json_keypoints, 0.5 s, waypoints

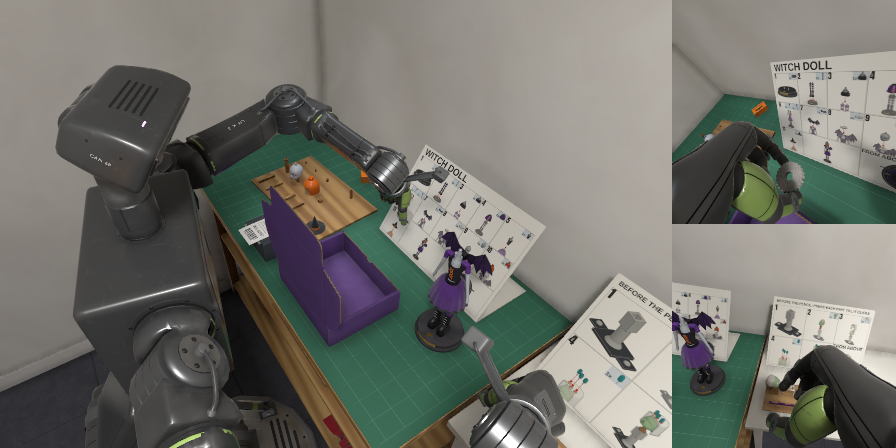R 463 -343 343, 1 48 -88, 100 0 1, 17, tips 15 24 124, 16 69 126, 6 43 75, -10 40 66, -21 39 60. L 553 140 264, 15 -8 -99, -45 -89 0, 20, tips 15 -23 124, 16 -70 125, 7 -45 63, -11 -42 56, -22 -42 51. Base. Camera 142 -552 954, 24 70 -68, 94 -33 -1
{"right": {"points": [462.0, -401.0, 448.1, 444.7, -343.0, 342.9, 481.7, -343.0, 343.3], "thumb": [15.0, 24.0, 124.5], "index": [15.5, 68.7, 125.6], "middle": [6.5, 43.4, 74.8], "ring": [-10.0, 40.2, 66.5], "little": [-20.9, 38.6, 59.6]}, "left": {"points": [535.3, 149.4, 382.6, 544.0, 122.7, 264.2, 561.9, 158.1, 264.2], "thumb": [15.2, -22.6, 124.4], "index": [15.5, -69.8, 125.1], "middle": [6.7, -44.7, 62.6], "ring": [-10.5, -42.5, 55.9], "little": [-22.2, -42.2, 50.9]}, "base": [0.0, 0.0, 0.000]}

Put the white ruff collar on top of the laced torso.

{"right": {"points": [461.9, -401.0, 448.7, 444.9, -343.0, 343.5, 481.5, -343.1, 343.9], "thumb": [15.4, 24.6, 124.8], "index": [15.4, 68.9, 125.6], "middle": [6.4, 43.3, 75.0], "ring": [-10.0, 40.3, 66.8], "little": [-20.6, 38.6, 59.5]}, "left": {"points": [577.4, -5.1, 454.2, 578.5, -28.5, 335.9, 598.7, -14.5, 335.8], "thumb": [16.2, -32.3, 122.3], "index": [16.4, -61.5, 124.2], "ring": [-10.7, -42.7, 55.8], "little": [-21.8, -42.2, 50.7]}, "base": [-0.1, 0.2, 0.000]}
